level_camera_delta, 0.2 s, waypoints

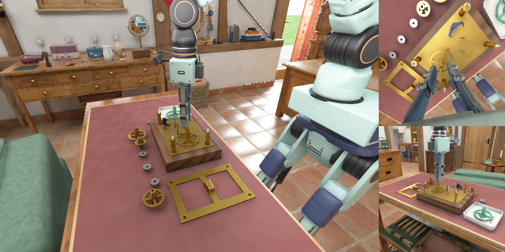R -15 289 531, -1 100 0, 16 0 99, 26. Base. Camera 428, -1 52 86, 100 1 0

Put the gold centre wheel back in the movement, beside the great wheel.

R469499513500490499500 B500500500
